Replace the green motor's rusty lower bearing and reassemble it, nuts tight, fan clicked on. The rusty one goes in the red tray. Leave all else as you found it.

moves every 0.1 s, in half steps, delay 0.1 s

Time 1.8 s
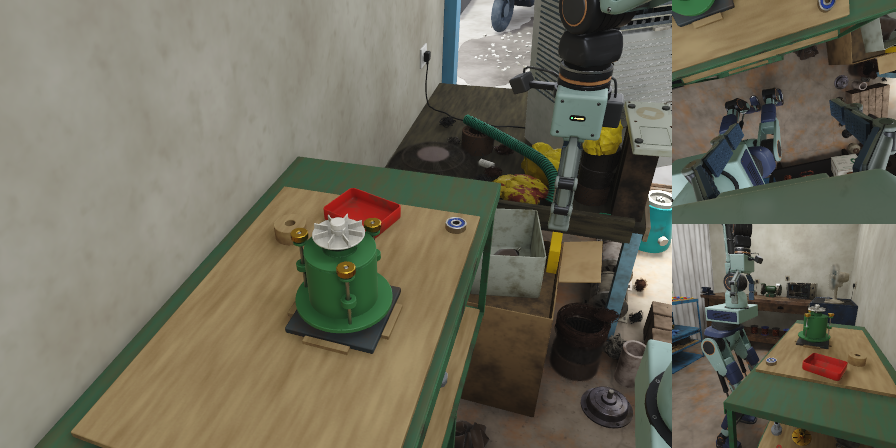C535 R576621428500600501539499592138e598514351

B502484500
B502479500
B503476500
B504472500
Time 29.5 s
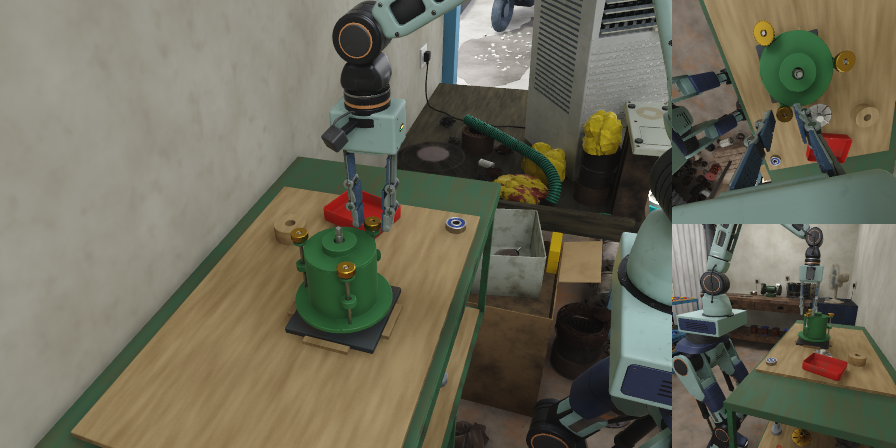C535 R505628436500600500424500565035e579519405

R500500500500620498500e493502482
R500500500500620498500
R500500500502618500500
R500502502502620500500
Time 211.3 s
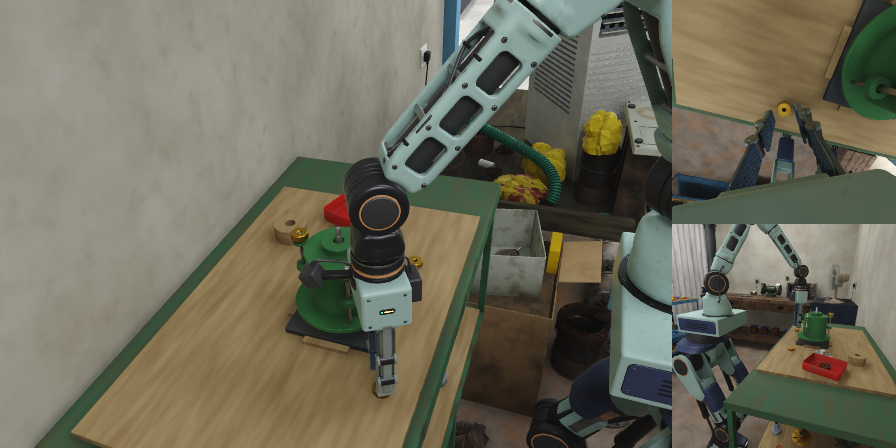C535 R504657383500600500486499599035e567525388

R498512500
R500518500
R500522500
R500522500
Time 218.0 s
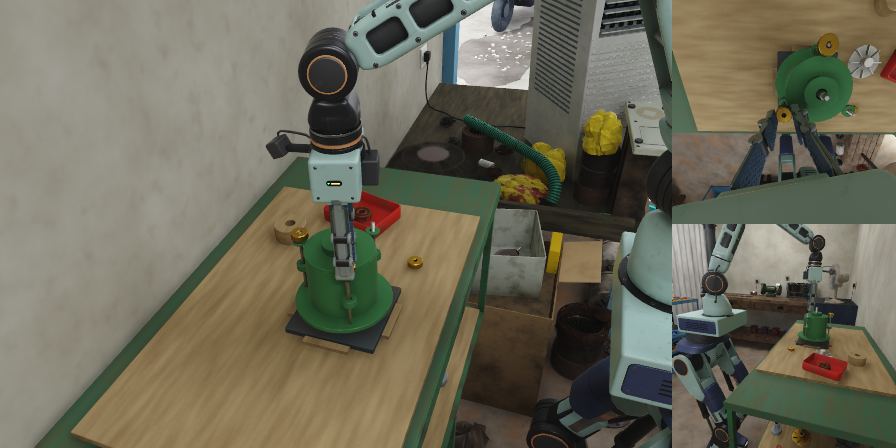C535 R494628409499600501534499594026e573521397

R500504498500620500500
R500504498500620500500
R500504498500620500500e498504476
R500504498500620502500
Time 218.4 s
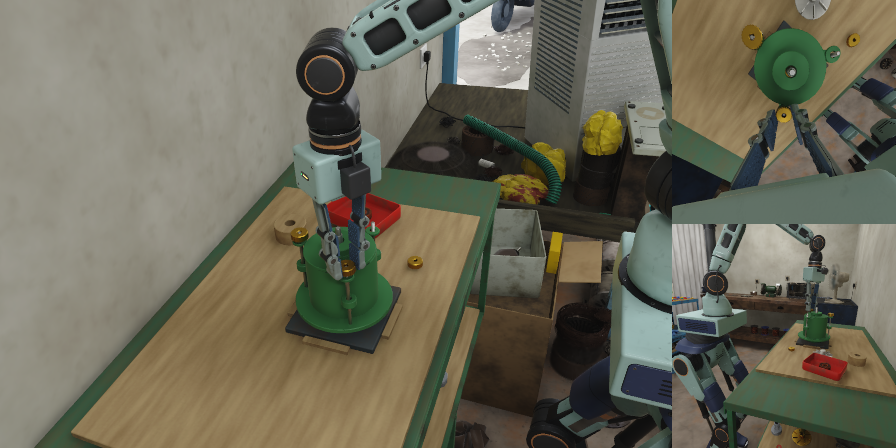C535 R494628409500600501595500532026e573522393

R500504498500620500500
R500504498500620500500
R500504498500620502500
R500506498500620500500
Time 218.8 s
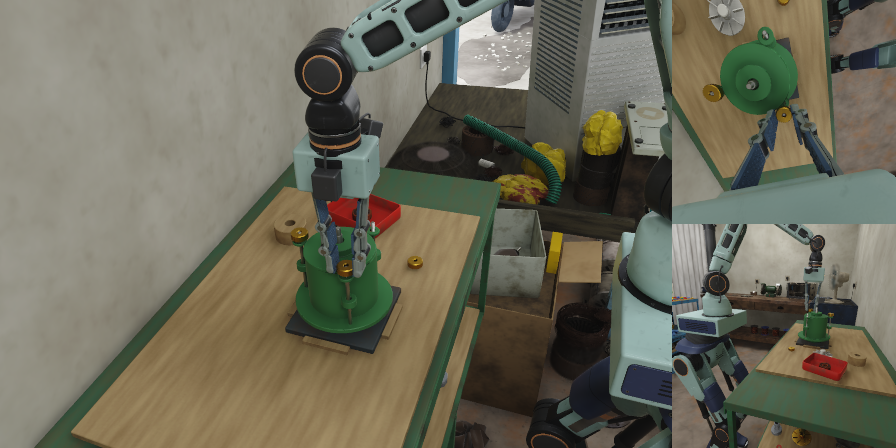C535 R494628409500600501578501437026e572523389

R500506498500622500500
R500506496500612500500
R500506496500570500500e496506478
R500506496500526500500
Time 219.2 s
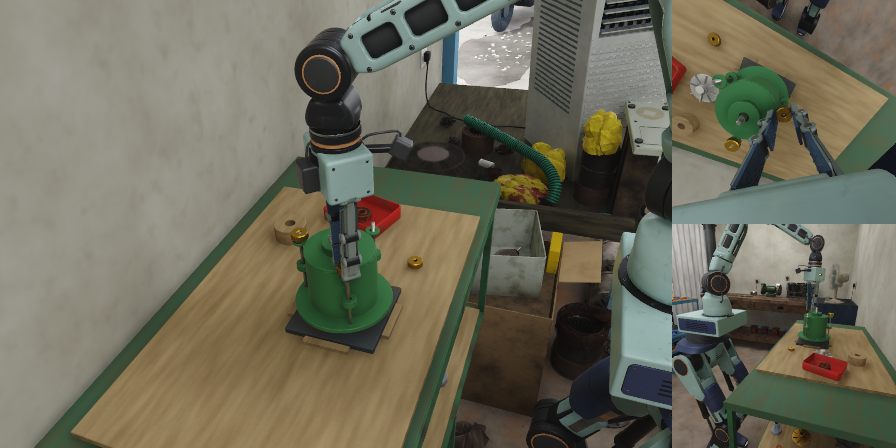C535 R494628409500600501517501401026e572524385

hold
hold
R500506498500450500510
R500504500500400500509
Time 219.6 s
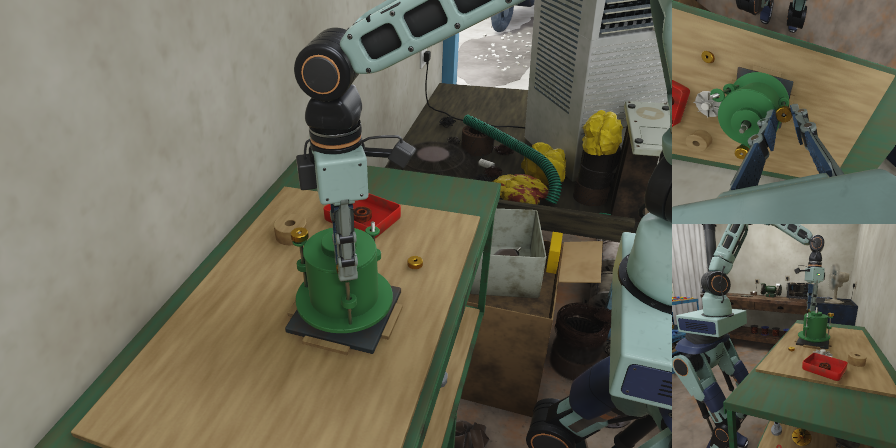C535 R494628409499600501526501404026e572523385

R500504500500382500500
R500500500500380500500
R502498500500380500500
R500498500500382500500
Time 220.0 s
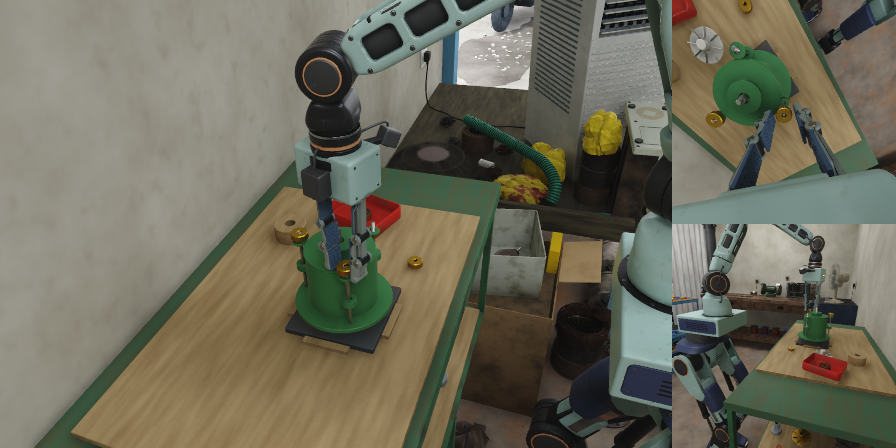C535 R494629409500600501587501450035e573522390

R500498500500380500500
R500500500500380500500
R500500500500380500500
R500500500500382500500
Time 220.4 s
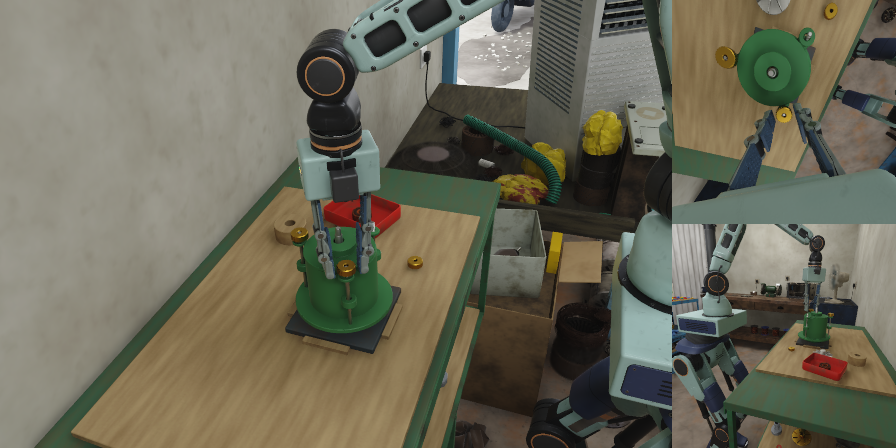C535 R494629409499600501593500537035e573522394

R500498500500380498500
R500498500500380498500
R498500500500380500500
R500500500500380500500
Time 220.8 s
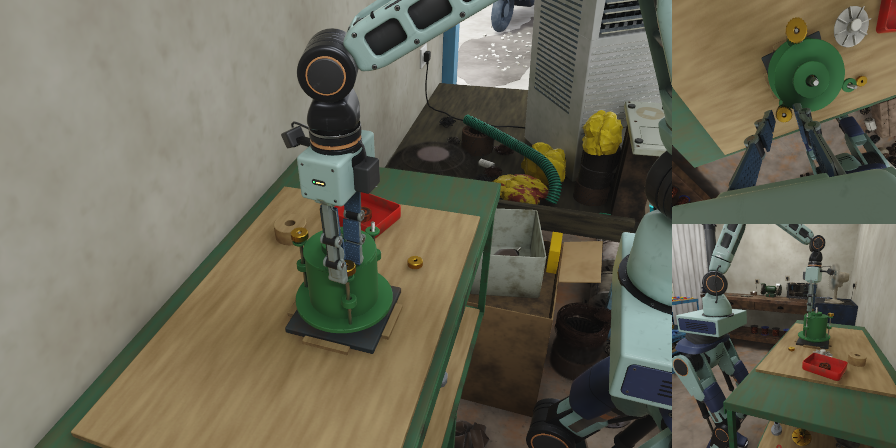C535 R494628409500600501528499596035e574521398

R500500500500382500500
R500500500500382500500
R500500500500380498500
R500500500500382498500
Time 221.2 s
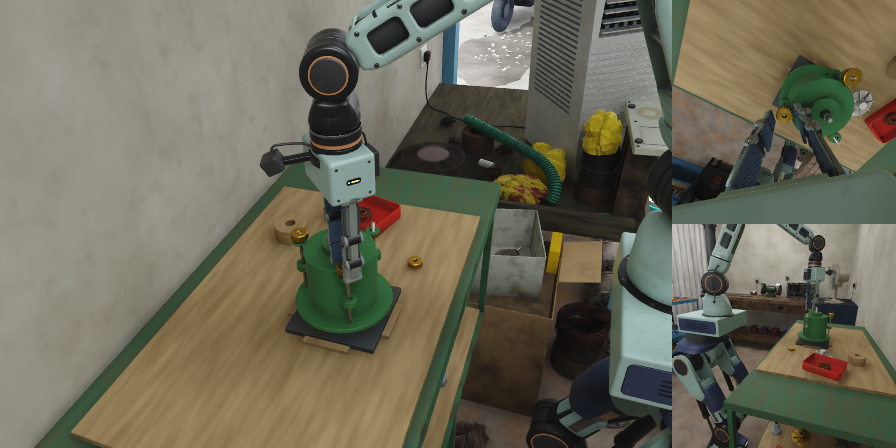C535 R494628409499600501443499582035e574521401

R500500500500382500500
R500500500500380500500e502498506
R500500500500380500500
R500500500500382500500
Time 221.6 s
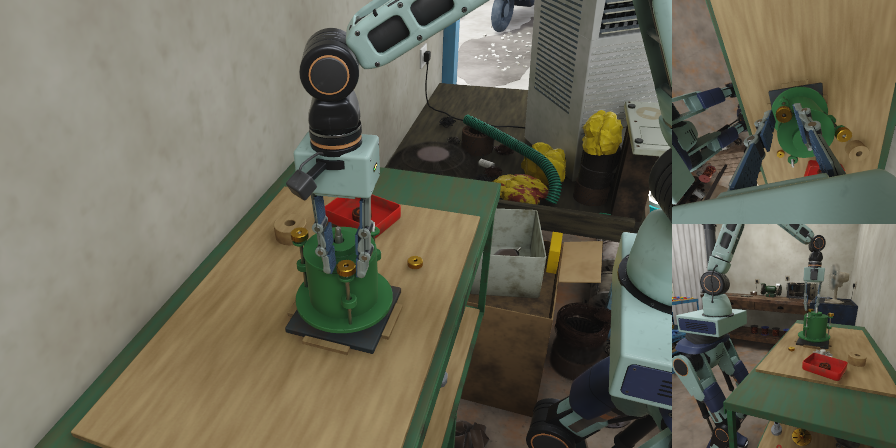C535 R494628409499600501400499507035e574521403

R500500502500380500500
R500498500502380498500
R500500498502382498500
R500500498500396500478
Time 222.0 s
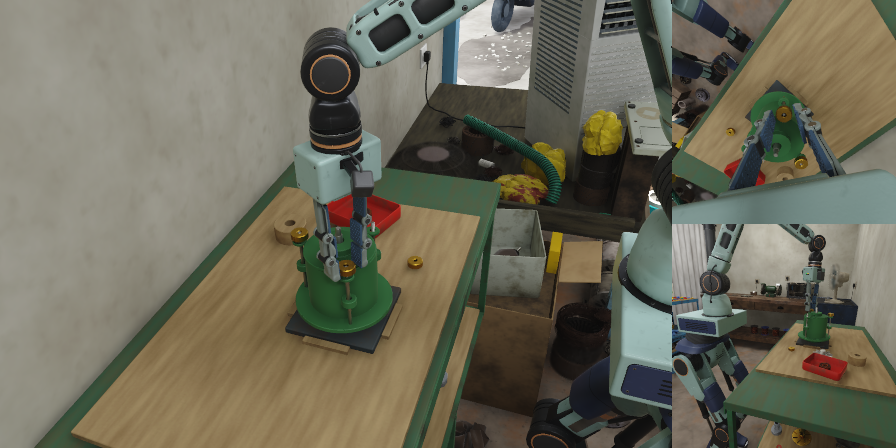C535 R493628408500600501441501419035e574521406

R500500502500480500500
R500500502500568500500
R500500500500612502500
R500500500500620502500
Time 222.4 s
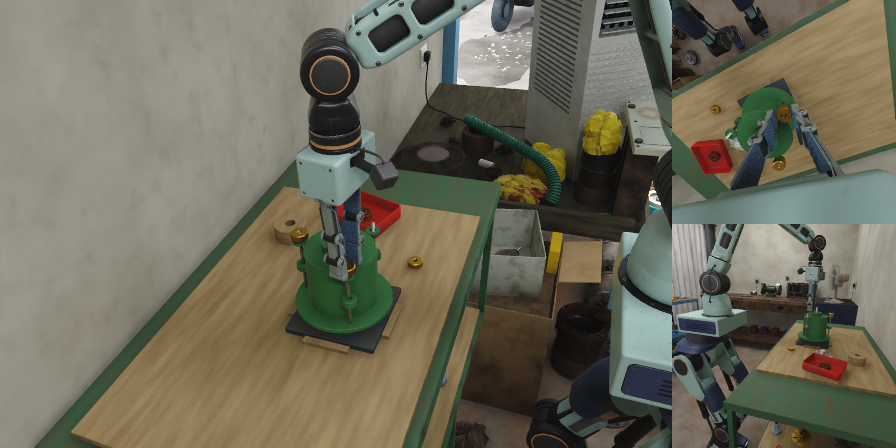C535 R494628409500600501422500438026e574521406

R500500500498620502500
R500500500498622502500
R500500500500620502500
R500500500500620502500
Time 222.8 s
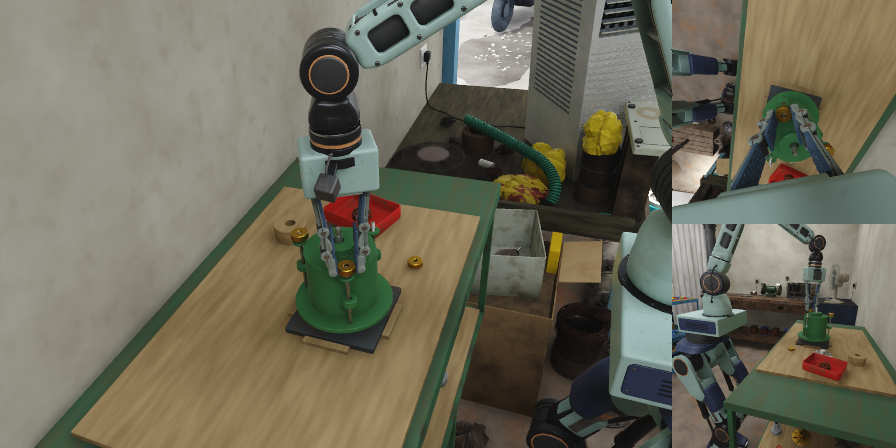C535 R494628409500600501401500512025e574521403

R500500500500618502500e501500480
R500500500500620502500
R500500500502620500500
R500500500500622500500
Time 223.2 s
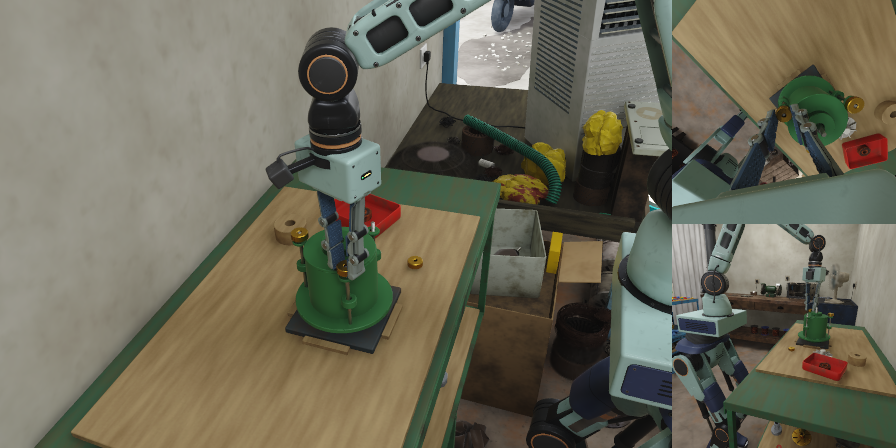C535 R494628409500600500457500590025e574521400

R500500500500620502500
R500500500502620502500
R500500500500620500500
R500500500500620500500
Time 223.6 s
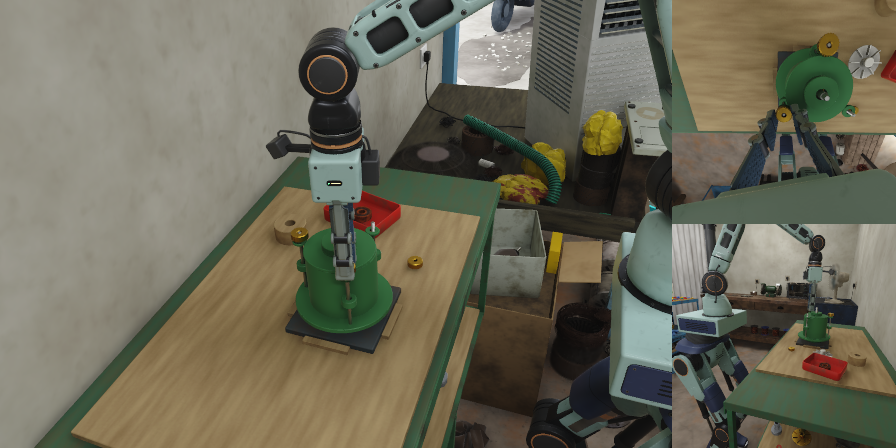C535 R494628409499600501534500594025e574521397

R500500500500618500500
R500500500500620500500e496502478
R500500500500620500500
R500500500500618500500
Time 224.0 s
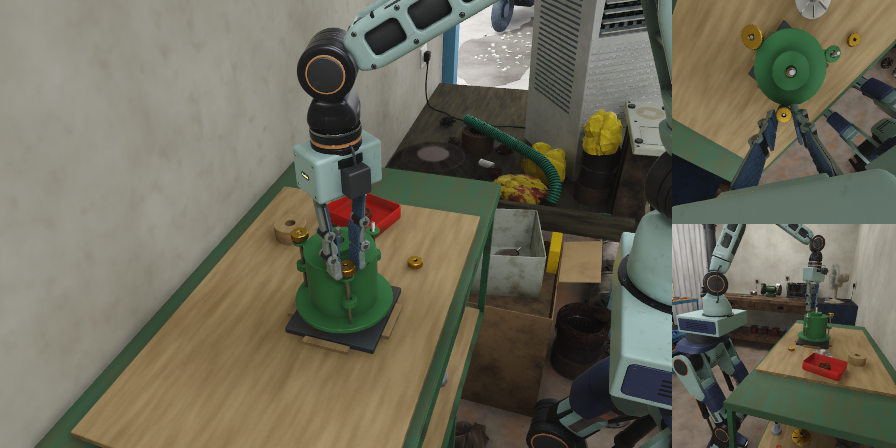C535 R494628409500600501595500532025e573522393

R500500500500620500500
R500502500500618500500
R500502500500620500500
R500502500500618500500
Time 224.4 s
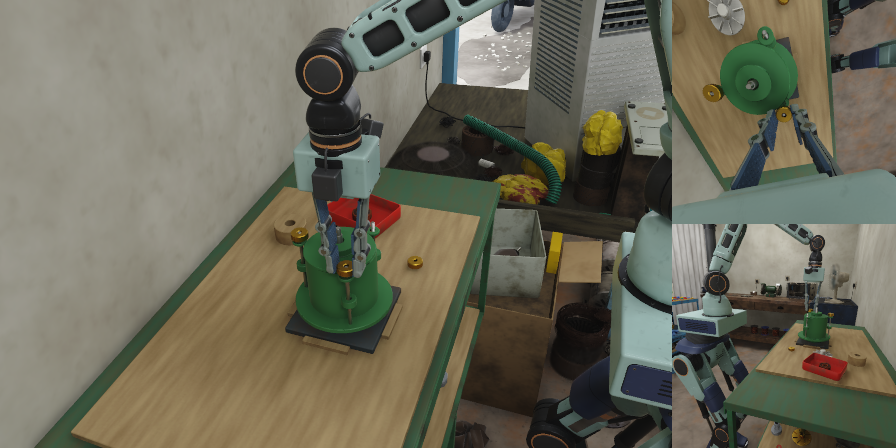C535 R494628409500600500578501437025e572522389

R500502500500620500500
R500502500500610500500e496508472
R500502500500570500500
R500502500500526500500
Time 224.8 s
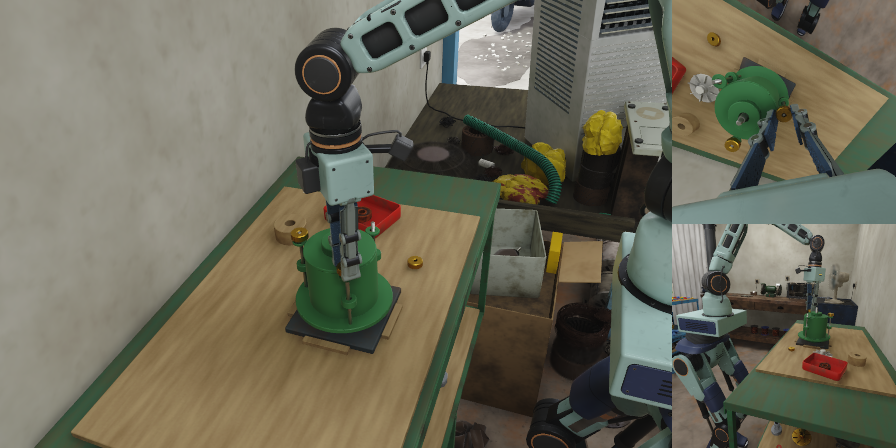C535 R494628409499600501514501401025e572524385

hold
hold
R500502500500450500510
R500502500500398500500
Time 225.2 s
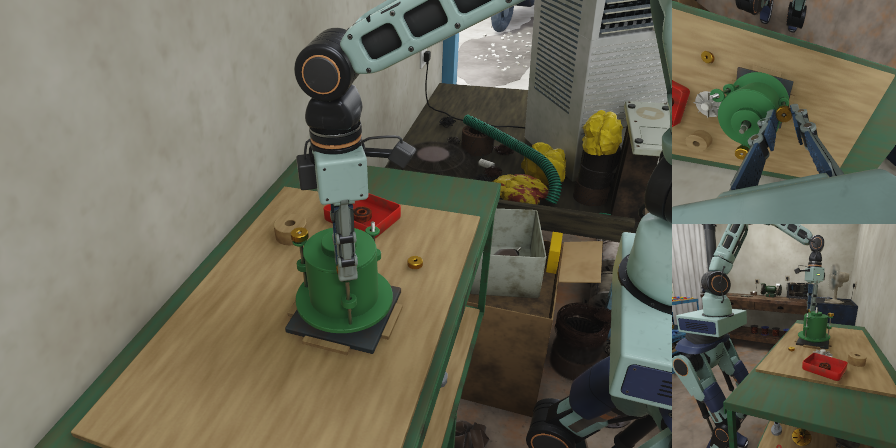C535 R494628409499600500526501403027e572523385

R500500500500380500500
R500498500500380500500
R500498500500380500500
R500500500500380500500
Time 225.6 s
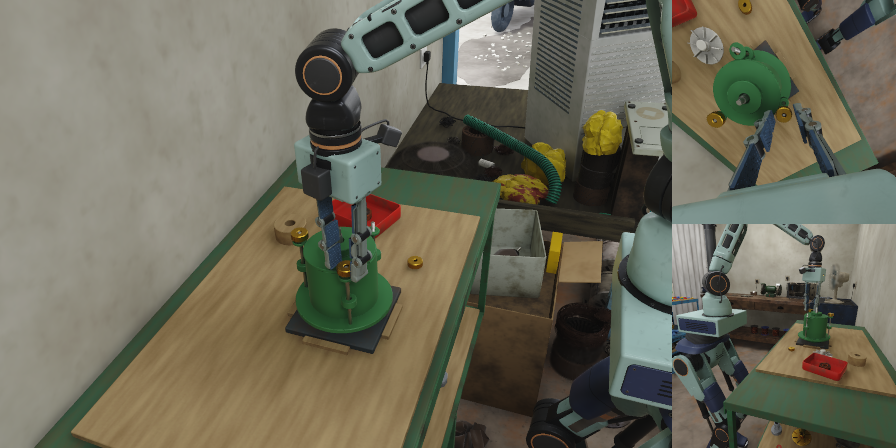C535 R494628409500600501592501461036e573522390

R500500500500382500500
R500500500500380500500
R500500500500380500500
R500500500500380500500
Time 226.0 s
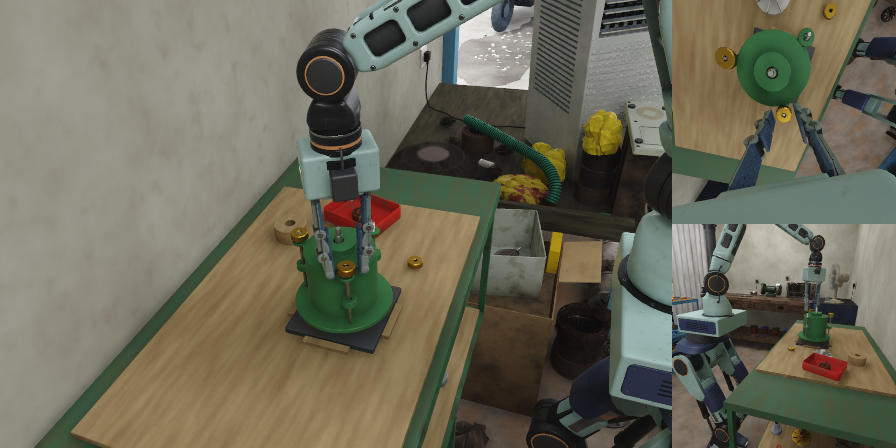C535 R494628409499600501593500537036e573522395

R500500500500382500500
R500498500500382500500
R500498500500380498500
R500500500500380498500
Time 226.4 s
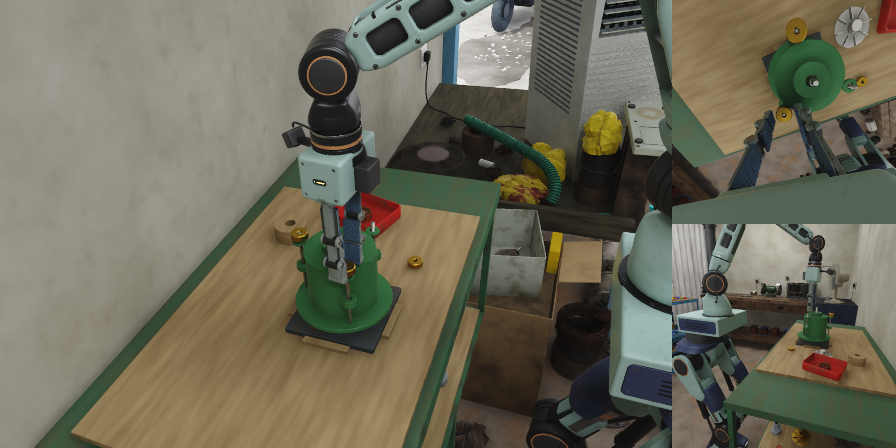C535 R494628409499600501529500596036e574521398

R498502500500380500500
R500500500500382500500
R500500500500380500500
R500500500500380500500
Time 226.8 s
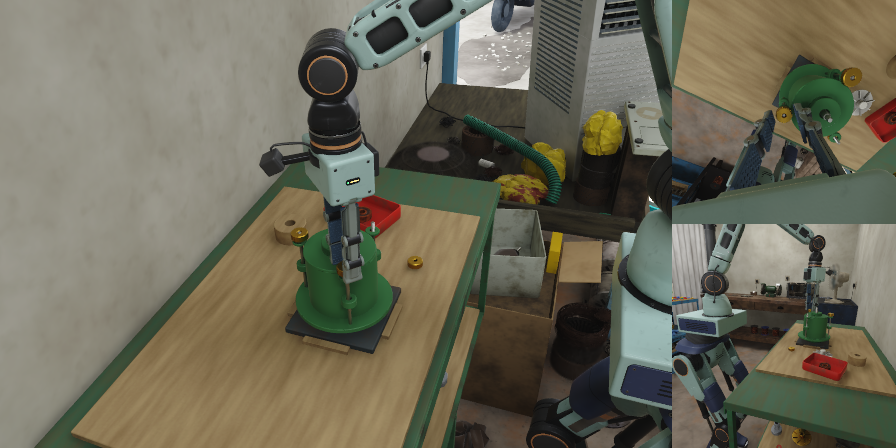C535 R494628409500600501443499582036e574521401

R500500500500380500500
R500500500500382498500
R500500500502380498500e498500506
R500500500500380500500
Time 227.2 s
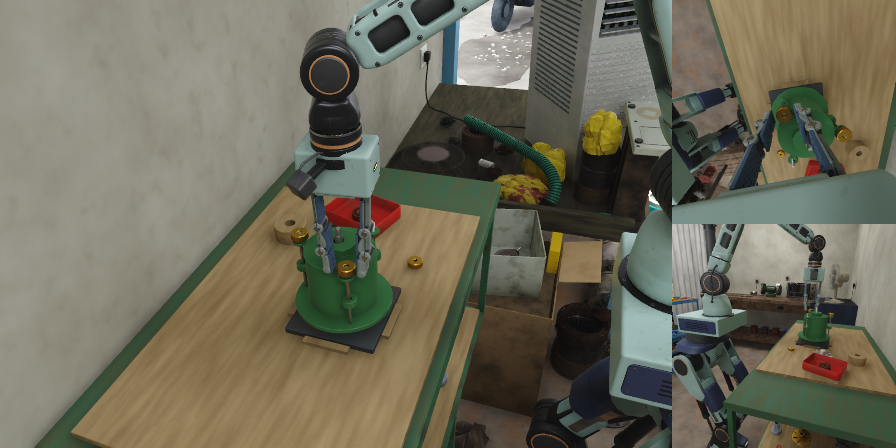C535 R493628409500600501400500496036e574521404

R500500498500380500500
R500500500500398500477
R500500500500482500500
R500500500500570500500
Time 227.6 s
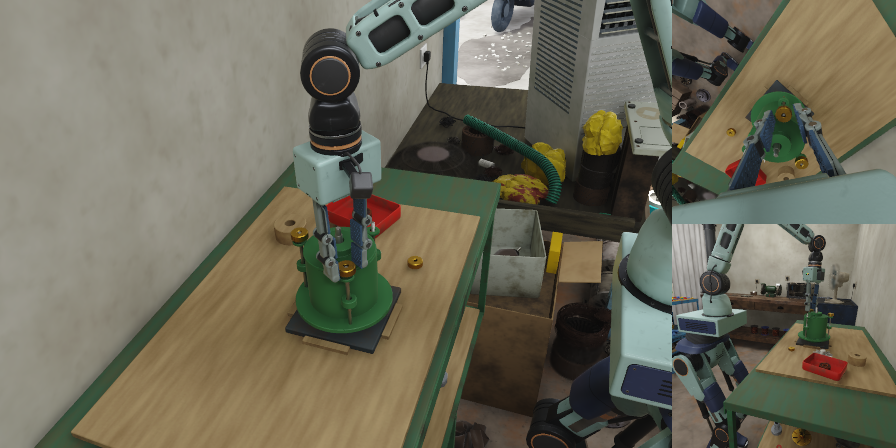C535 R493628409499600501423500436032e574521406

R500500500500612500500
R500500500500618502500
R500500500500618502500
R500500500500618502500
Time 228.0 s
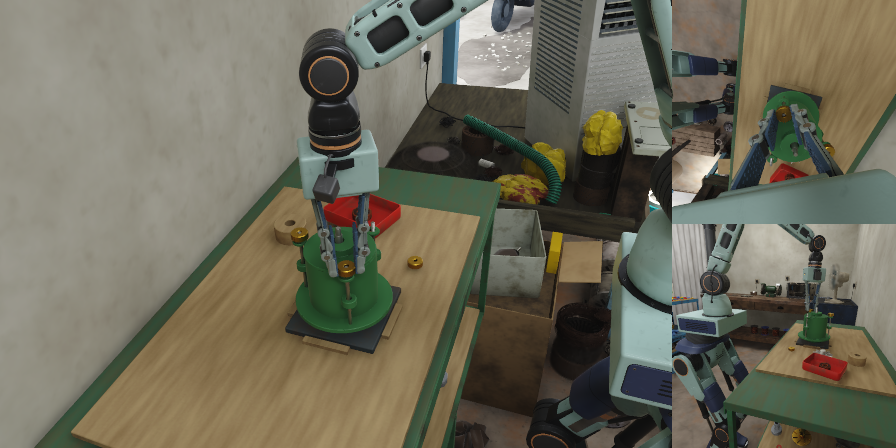C535 R494628409500600501403499523024e574521403

R500500500500618502500
R500500500500618502500e499500480
R500500500500620502500
R500500500500620502500
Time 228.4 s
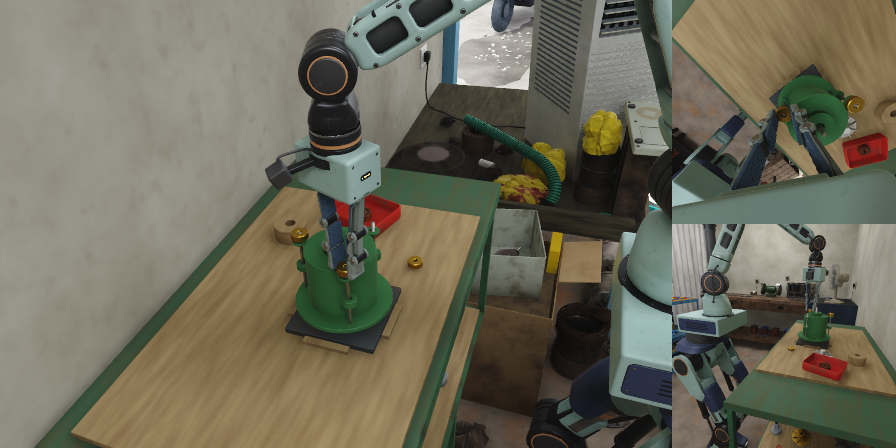C535 R494628409500600501447499585024e574521399

R500500500500622502500
R500500500500618500500
R500500500500620500500
R500500500500620500500
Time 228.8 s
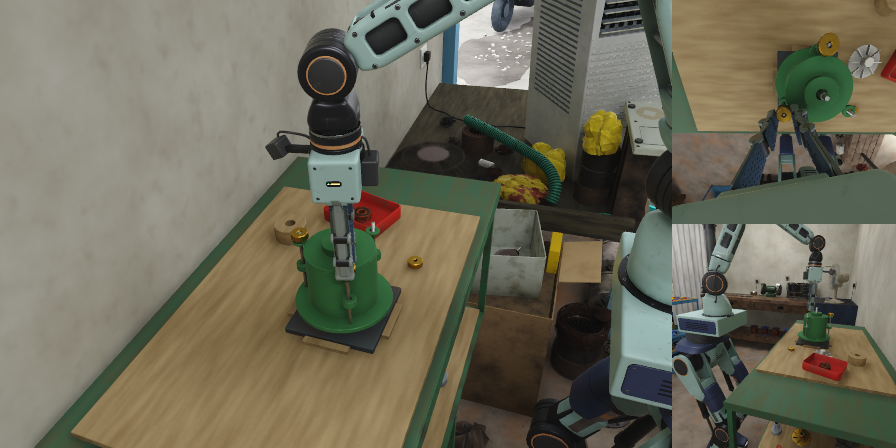C535 R494628409500600501545500590024e573521397

R500500500500618500500
R500500500500620502500
R500502500500620502500
R500502500500620500500e496504476
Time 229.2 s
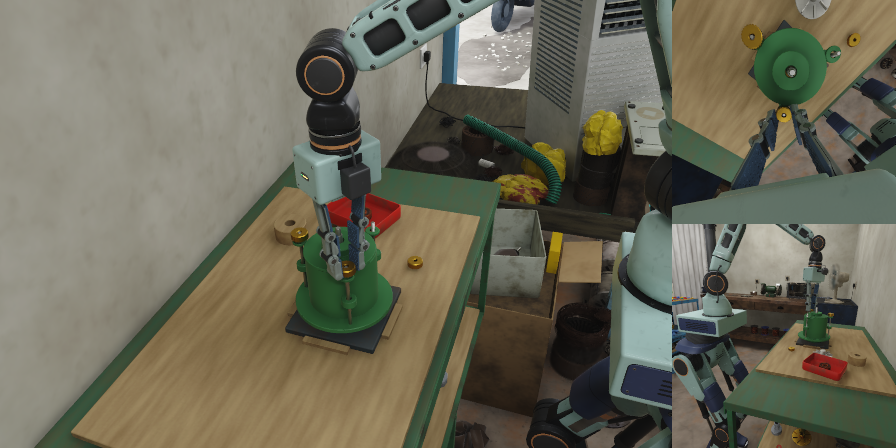C535 R494628409500600501598500521024e573522394

R500502500500618500500
R500502500500620500500
R500502500500620500500
R500502500500620500500
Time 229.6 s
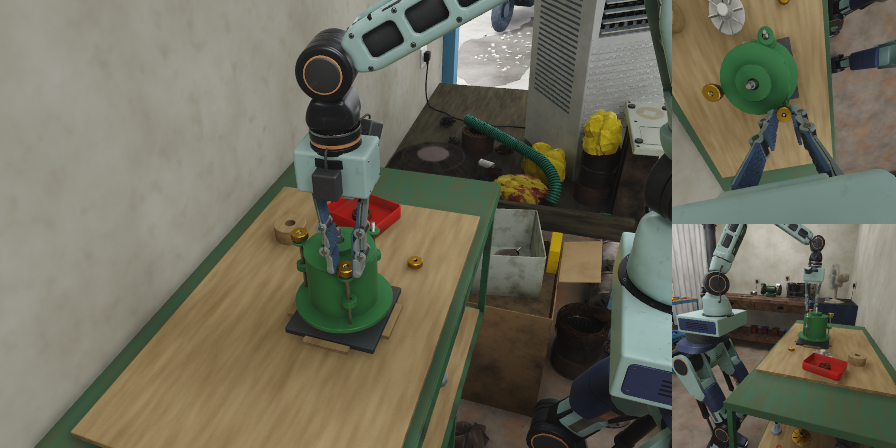C535 R494628409500600500584500446024e572522389

R500502500500620500500
R500502500500612500500
R500502500500570500500
hold
